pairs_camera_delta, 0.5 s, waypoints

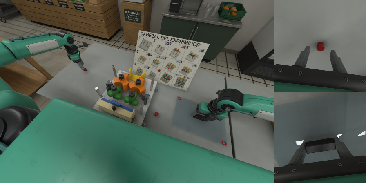R 364 147 550, 0 54 84, 92 32 -21, 70. L -429 -202 741, 0 54 84, 36 79 -50, 52. Base. Camera 1386, 0 -54 -84

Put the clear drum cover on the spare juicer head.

R: position x=-30 y=-61 z=-78 rotation rx=+0.2 ry=-0.1 rz=+0.5 grip=-10 | L: position x=+0 y=+0 z=+0 rotation rx=+0.1 ry=-0.2 rz=-0.7 | base forward=+0 left=+0 turn_left=+0.0
